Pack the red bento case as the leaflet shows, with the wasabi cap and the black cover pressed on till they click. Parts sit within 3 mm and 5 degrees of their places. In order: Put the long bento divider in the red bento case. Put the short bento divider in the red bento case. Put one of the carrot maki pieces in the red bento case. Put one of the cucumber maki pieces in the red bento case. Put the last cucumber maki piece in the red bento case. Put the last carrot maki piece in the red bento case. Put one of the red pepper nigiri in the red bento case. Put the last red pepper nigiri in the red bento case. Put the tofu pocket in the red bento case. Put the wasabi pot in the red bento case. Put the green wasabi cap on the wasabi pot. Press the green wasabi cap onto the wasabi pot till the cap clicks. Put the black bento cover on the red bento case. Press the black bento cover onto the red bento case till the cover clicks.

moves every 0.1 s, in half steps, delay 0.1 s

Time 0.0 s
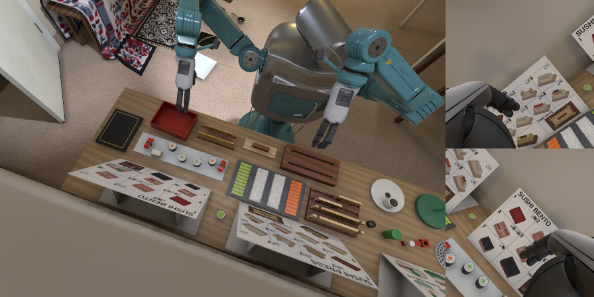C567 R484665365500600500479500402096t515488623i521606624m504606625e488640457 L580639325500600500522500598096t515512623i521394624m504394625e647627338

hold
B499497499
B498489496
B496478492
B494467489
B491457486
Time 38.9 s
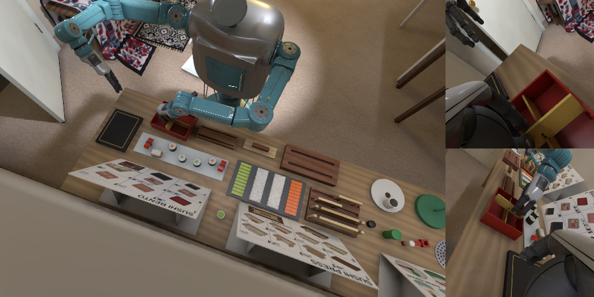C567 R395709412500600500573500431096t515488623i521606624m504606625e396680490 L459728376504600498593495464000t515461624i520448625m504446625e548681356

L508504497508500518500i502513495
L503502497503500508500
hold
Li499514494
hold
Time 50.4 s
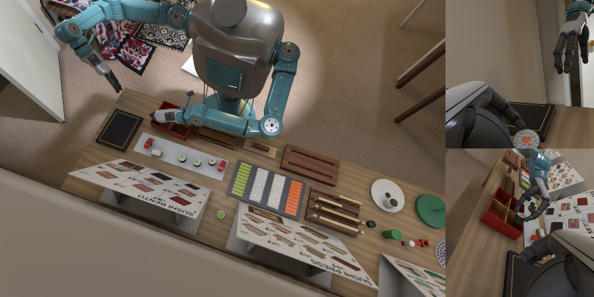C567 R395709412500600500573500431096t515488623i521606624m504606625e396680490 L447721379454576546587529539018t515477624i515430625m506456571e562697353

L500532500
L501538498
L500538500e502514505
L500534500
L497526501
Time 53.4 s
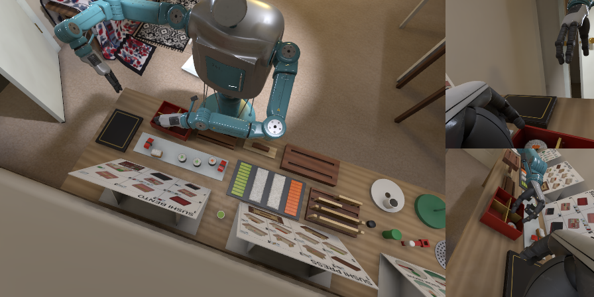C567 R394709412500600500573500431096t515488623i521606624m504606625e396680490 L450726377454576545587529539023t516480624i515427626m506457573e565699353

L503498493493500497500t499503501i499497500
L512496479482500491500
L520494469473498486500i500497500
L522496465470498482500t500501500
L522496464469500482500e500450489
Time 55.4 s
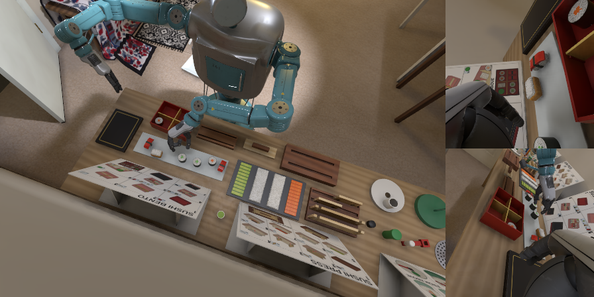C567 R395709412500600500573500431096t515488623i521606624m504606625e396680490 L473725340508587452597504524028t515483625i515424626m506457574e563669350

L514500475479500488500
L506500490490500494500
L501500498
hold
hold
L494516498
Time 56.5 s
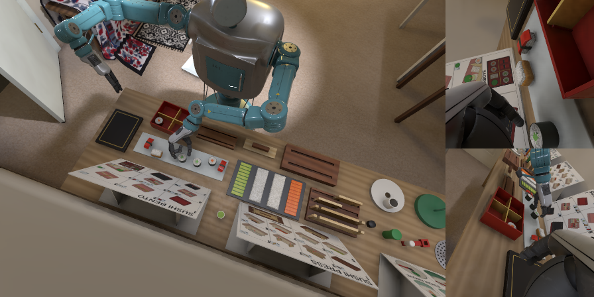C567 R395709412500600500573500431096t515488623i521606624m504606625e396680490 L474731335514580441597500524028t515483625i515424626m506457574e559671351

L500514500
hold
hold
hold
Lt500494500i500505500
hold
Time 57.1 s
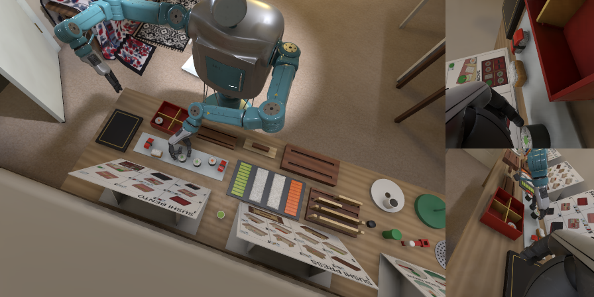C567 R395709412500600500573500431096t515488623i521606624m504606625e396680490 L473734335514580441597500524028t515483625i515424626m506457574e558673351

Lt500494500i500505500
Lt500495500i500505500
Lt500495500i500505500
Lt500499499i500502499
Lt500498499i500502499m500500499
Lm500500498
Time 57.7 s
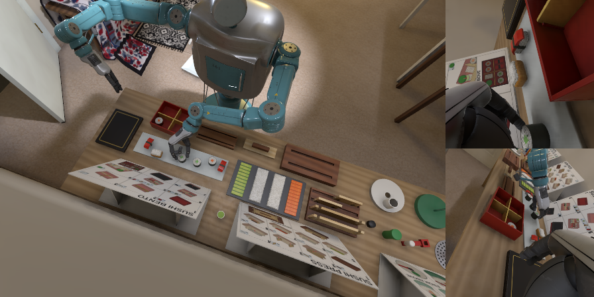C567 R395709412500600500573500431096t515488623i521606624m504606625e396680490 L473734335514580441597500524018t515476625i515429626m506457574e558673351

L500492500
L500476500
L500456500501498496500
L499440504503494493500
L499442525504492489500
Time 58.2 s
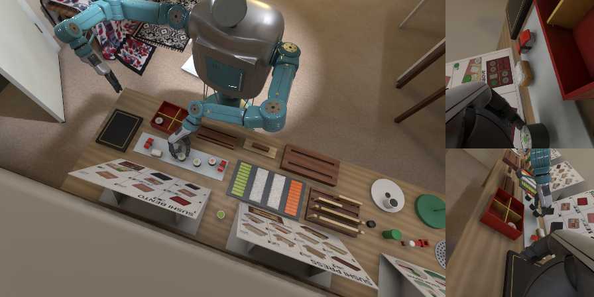C567 R395709412500600500573500431096t515488623i521606624m504606625e396680490 L474729335515580442597499524018t515476624i515430625m506457572e558670352

L503462559505492487500e465462519
L506484586504492484500e455470523
L506496596504490484500m500500499e450480526
L505502598506490485500e444492528
L507504599506490485500e444508528
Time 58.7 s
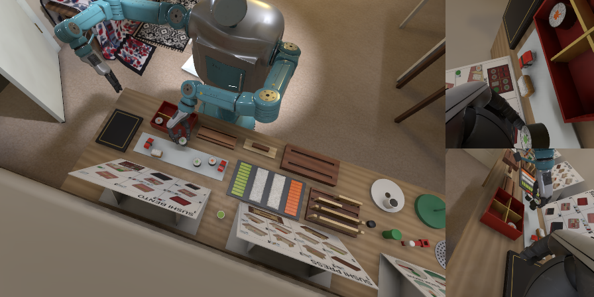C567 R395709412500600500573500431096t515488623i521606624m504606625e396680490 L475720351529579446594487531018t515476624i515430625m506457572e549662356

L507504599506490485500e445532526
L507504599506492485500e440532533
L506504586503492486500
L505504564502494490500
L504502540502496494500
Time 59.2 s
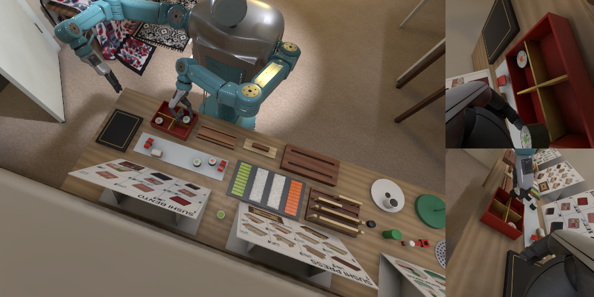C567 R394709412500600500573500431096t515488623i521606624m504606625e396680490 L477721377543577453589473538018t515476624i515430625m506457571e535666364

L502500518
hold
hold
hold
L501514498t500499500
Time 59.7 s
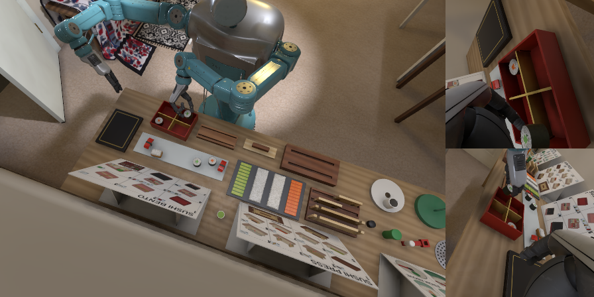C567 R395709412500600500573500431096t515488623i521606624m504606625e396680490 L478721382546576454587471539018t515476624i515430625m506457571e532667367

L501528498
L501538498
L500538500e499534497
L500536500e499542497
L500532500e501536498
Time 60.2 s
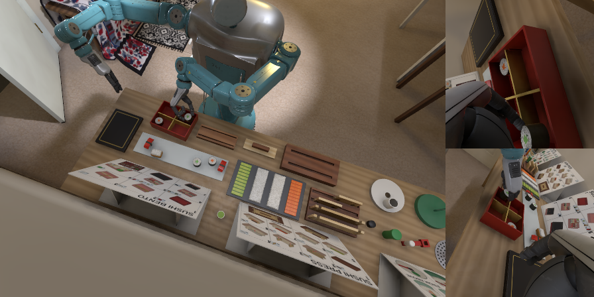C567 R395709412500600500573500431096t515488623i521606624m504606625e396680490 L478728382546576454587471539018t515476624i515430625m506457571e531672366

L503524499e503528497
L505516498e506522496
Le503514497
hold
hold
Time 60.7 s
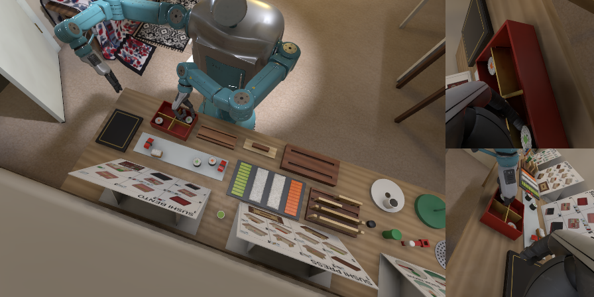C567 R395709412500600500573500431096t515488623i521606624m504606625e396680490 L478734382546576454587471539018t515476624i515430625m506457571e532679365

hold
Lt500499500i500501500
Lt499500500i500501500
Lt500501500i500499500
Lt500502500i500498500
hold
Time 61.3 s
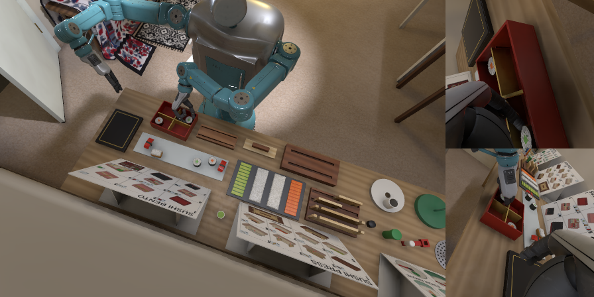C567 R395709412500600500573500431096t515488623i521606624m504606625e396680490 L478734382546576454587471539019t515477624i515429625m506457571e532679365

hold
Lt500502500
hold
L500494500
L497482501
L499472502
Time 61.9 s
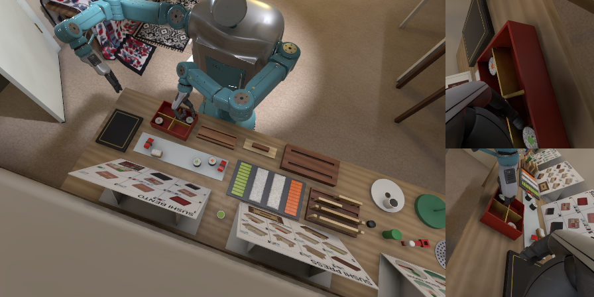C567 R394709412500600500573500431096t515488623i521606624m504606625e396680490 L478733382546576454587471539022t515479624i515428625m506457571e532679365

L503466503
L511470504501500498500m500500502
L516476504i500499500
L514484503m500500502
L508492501m500500502
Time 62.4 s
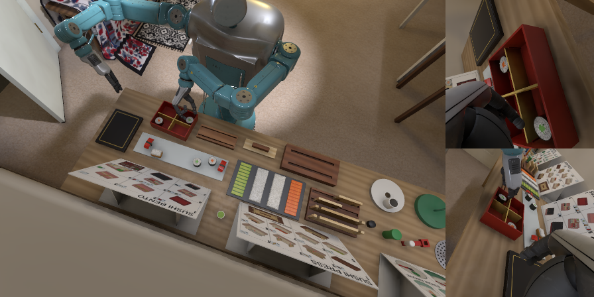C567 R395709412500600500573500431096t515488623i521606624m504606625e396680490 L480725383546576454587470539023t515480624i515427625m506457573e533675365

hold
hold
hold
L505500481510500506500t500503500i500497500
L510498457523500513500e561496457
L513498443530498518500e582500448
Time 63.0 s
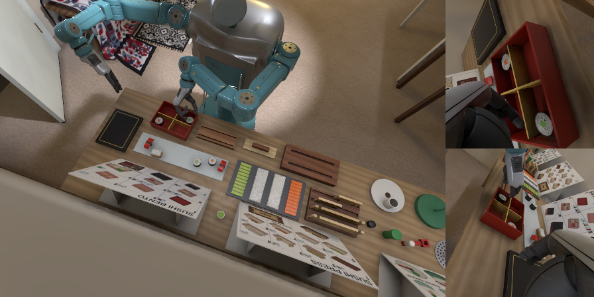C567 R394709412500600500573500431096t515488623i521606624m504606625e396680490 L481725380544580458588471537025t515481624i515425625m506457574e535675363

L514496441531498518500e586512454
L516498442533498519500
L515496439533498519500
L515498437531498518500
L515500437531498518500
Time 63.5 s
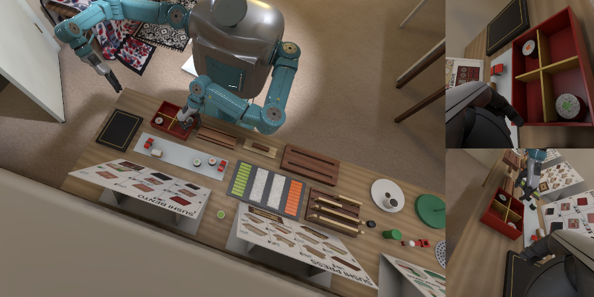C567 R395709412500600500573500431096t515488623i521606624m504606625e396680490 L485725366529594485592476531027t515482624i515424625m506457574e558679352

L515500439531498518500
L515500439531498518500
L515500439531498518500
L517500438531498518500
L517500438531498518500
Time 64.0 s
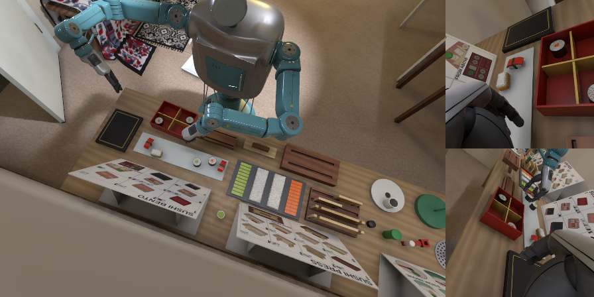C567 R395709412500600500573500431096t515488623i521606624m504606625e396680490 L488725351513598514595484527027t515482624i515424625m506457574e575686349

L515502439531498518500
L515502439531498518500
L515502439531498518500
L515502439531498518500
L514502441530498518500
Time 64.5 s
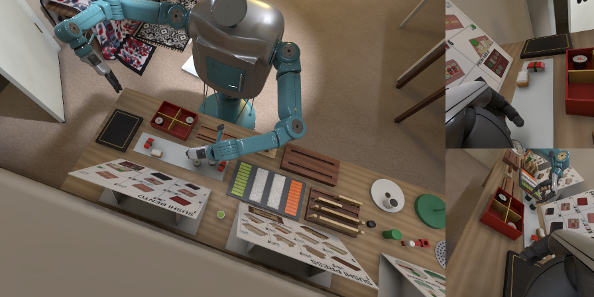C567 R395709412500600500573500431096t515488623i521606624m504606625e396680490 L492724336496591542597493525027t515482624i515424625m506457574e581693350

L514502446528498517500
L511504455524498516500
L506502474
L501500492504500501500
hold
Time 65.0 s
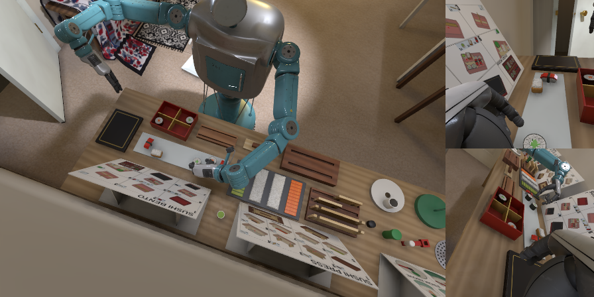C567 R395709412500600500573500431096t515488623i521606624m504606625e396680490 L494725325485580558597500525027t515482624i515424625m506457574e576696351

hold
L491514507
L484526515
L480532518e499512502
L486530514e501510503
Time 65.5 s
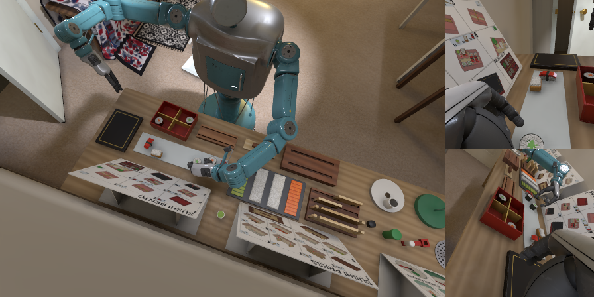C567 R395709412500600500573500431096t515488623i521606624m504606625e396680490 L492728327485580558597500525027t515482624i515424625m506457574e575697351

L493526506
L497522503
L497514501
hold
hold
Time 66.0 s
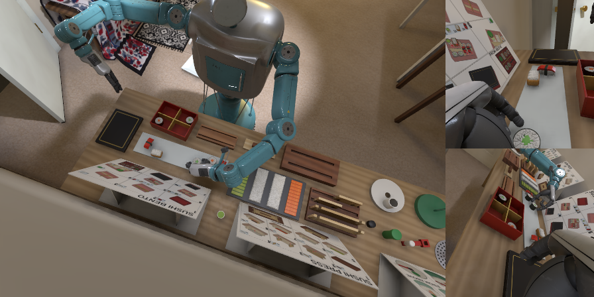C567 R395709412500600500573500431096t515488623i521606624m504606625e396680490 L490733329485580558597500525027t515482624i515424625m506457574e574700352

hold
Lt500494500i500505500
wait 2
Lt500495500i500504500
Lt500496500i500505500
Lt500499500i500501500
Lm500500499
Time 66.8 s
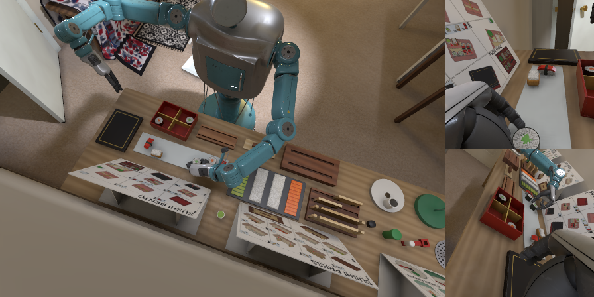C567 R395709412500600500573500431096t515488623i521606624m504606625e396680490 L490733329485580558597500525019t515477625i515429626m506457574e574700352

Li500501499m500500498
L500492500t500497499i500503499
L500476500m500500498
L501456503499498502500
L500438506498496506500
L493440525496494509500
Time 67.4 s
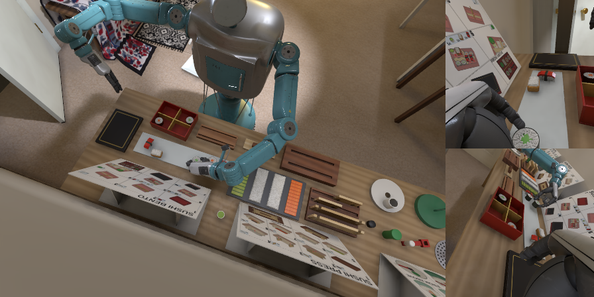C567 R394709412500600500573500431096t515488623i521606624m504606625e396680490 L490727329484580558596501526018t515476624i515429625m506457572e575698351

L484462558496492509500
L475486587496492509500
L472496596498492510500e540520509
L471502598498494512500e531516508
L471504598498494512500
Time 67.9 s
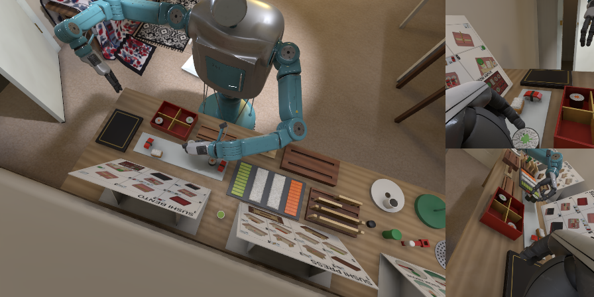C567 R395709412500600500573500431096t515488623i521606624m504606625e396680490 L484720347473580553594510533018t515476624i515429625m506457572e585700352

L472504601498494510500
L470502600498494510500
L471502598498492510500
L472504596496492509500
L476504585496494509500
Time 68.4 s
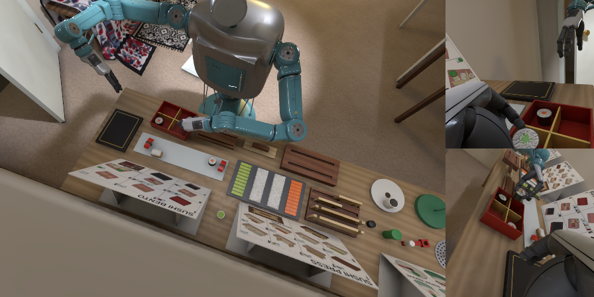C567 R395709412500600500573500431096t515488623i521606624m504606625e396680490 L476721373462579549590520538018t515476624i515429625m506457572e587705354

L481502566499496508500
L489502541500498504500
L494500517
hold
hold
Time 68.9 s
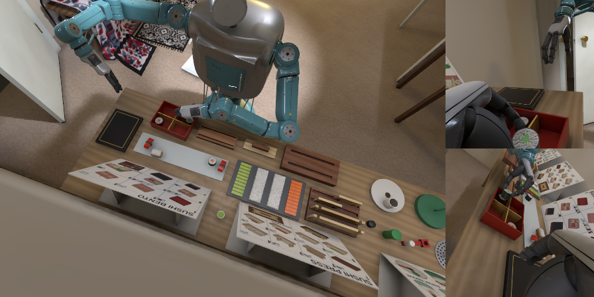C567 R395709412500600500573500431096t515488623i521606624m504606625e396680490 L472721385458578547588524540018t515476624i515429625m506457572e583711356

hold
L503512499
L504526500500498500500
L503534499
L500536500
L500534500
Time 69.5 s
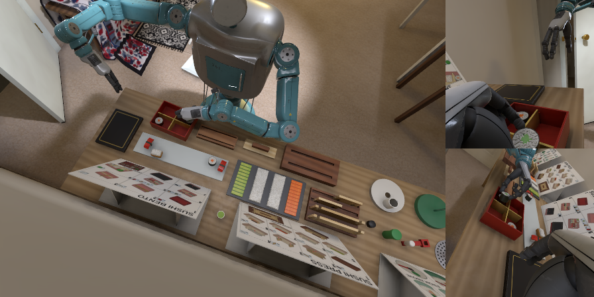C567 R395709412500600500573500431096t515488623i521606624m504606625e396680490 L473726385457578546588524541018t515476624i515429625m506457572e584713358

L502530501
L500522500
L498516499
hold
L500502500
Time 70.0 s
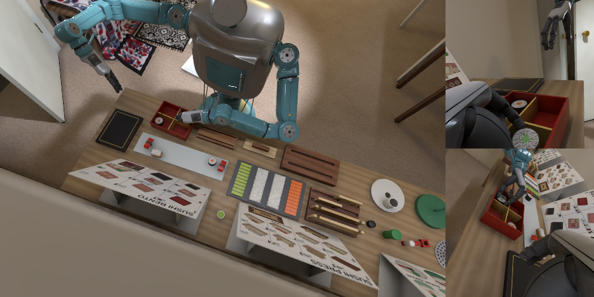C567 R395709412500600500573500431096t515488623i521606624m504606625e396680490 L472733385457578546588524541018t515476624i515429625m506457572e585716360

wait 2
Lt500499500i500501500
Lt499500500i500501500
Lt500501500i500499500
Lt500502500i500498500
L500494500
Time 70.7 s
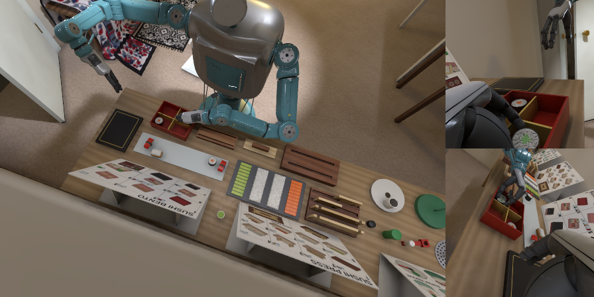C567 R395709412500600500573500431096t515488623i521606624m504606625e396680490 L472733385457578546588524541019t515477624i515429625m506457572e585716360

L500482500t500502500i500499500
L504472500m500500501
L510468495
L516474491m500500502
L519484488t501501500
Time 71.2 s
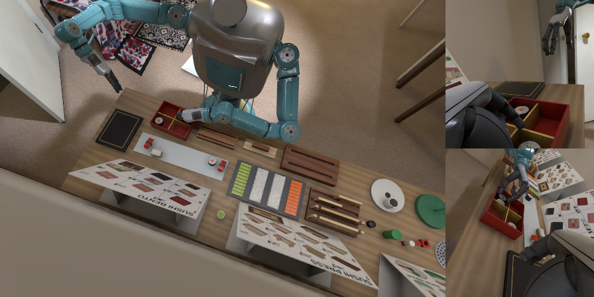C567 R395709412500600500573500431096t515488623i521606624m504606625e396680490 L474727384457578546588524541021t514479624i515427625m506457572e585714358

L517492489
Lm500500501
L503500499i500499500
hold
hold
Rm500499500
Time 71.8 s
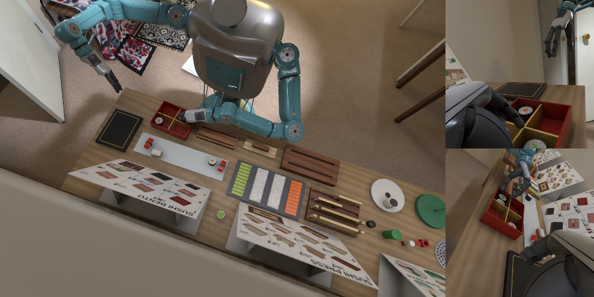C567 R395709412500600500573500431096t515488623i521606624m504606625e396680490 L477726383457578546588524541023t515479624i515426625m506457574e589712358

Ri498500500m500485500
Ri496500500m500453485
Ri495500500m501444465
Ri496500500m502456453
Rm502480462
hold
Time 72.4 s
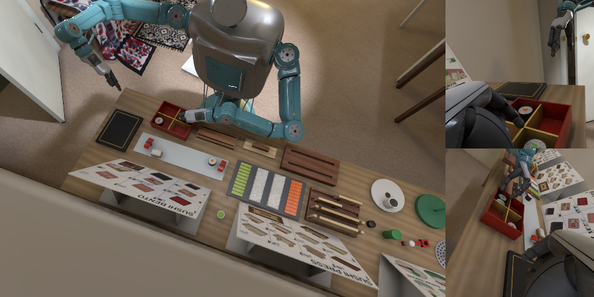C567 R395709412500600500573500431074t515488623i516605624m505549594e396680490 L477726383457578546588524541023t515479624i515426625m506457574e589712358

hold
hold
R521502484500508496500t500505501i500490501 L511496494496502499500
R545506466501516492500t500511501i500484501 L522492487493506497500
R568510451502524488500t500512501i500484501 L530490484490506494500
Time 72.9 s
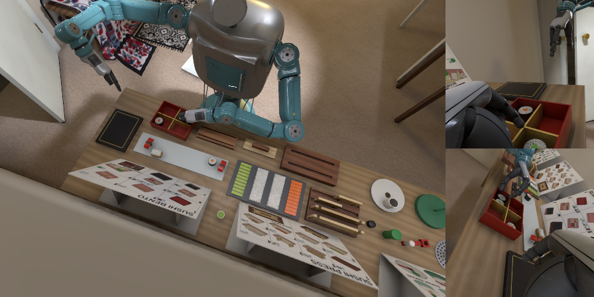C567 R396709411501600500571499430070t515489623i516603624m506543574e396680490 L477726382458578546588524540023t515479624i515426625m506457574e589712357

R583512440502530484500t500513500i500487500 L533490481490506494500e527464487
R589514435501532481500t500512500i500487500 L540486479488510493500e532458489
R591514434500532483500t500513500i500489500 L546482475486512491500
R591514434500534483500t500513500i500495500 L549482474485510490500
R591514434501534481500t500504500i500496500 L549484474485510490500
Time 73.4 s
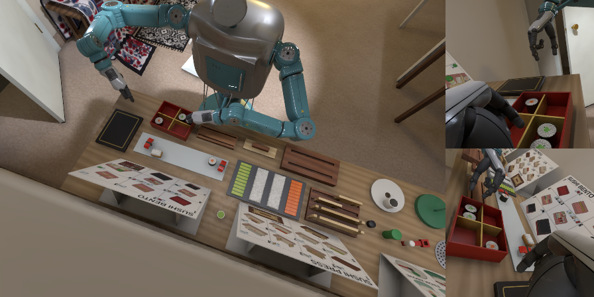C567 R418712396514599500550493414039t515508624i516579625m506543574e396686483 L488722377466585540592522531023t515479624i515426625m506457574e597702355

R591514434501532481500t501517498i502481497m500500498 L549484474484512492500
R591512434500532483500t500501500i500499500m500501500 L549482474485512490500
R591512434500534483500t500504500i500497500 L549482474485510490500
R591514434500534483500t499496501i498509502m500500501 L549482472485510490500
R591514436500532483500i499505500 L549484472485510490500
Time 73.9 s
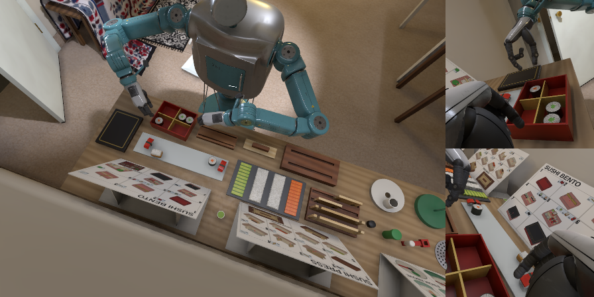C567 R442716378529596495521489403024t516519624i516572625m506544574e397697467 L501718370477593530597518519023t515479624i515426625m506457574e606694355

R591514436500532483500i499504500e530538415 L549484474485512490500
R591514436503534482500 L549484474485512490500
R591514436503534482500 L549484474485510490500
R591516436500534483500 L549484474485510490500
R593516437500534483500 L548484475485510490500
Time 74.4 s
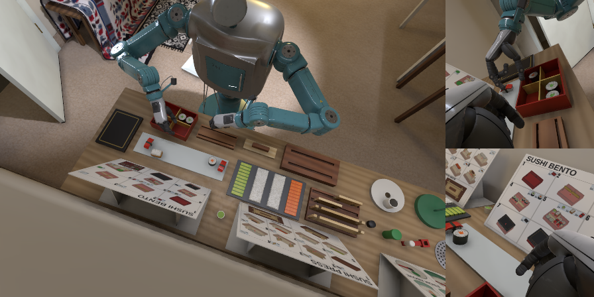C567 R467719361542590487490490401028t515517625i515576625m506544574e407708444 L515714362488598518599511507023t515479624i515426625m506457574e614688357

R593516437502534484500 L549484474484510492500
R591516436502534484500 L548486475486510492500
R591516436502534484500 L540488479488510491500e520480510
R587516439502532484500 L532490482490508492500
R572514452501526487500e576508452 L527492485491506495500
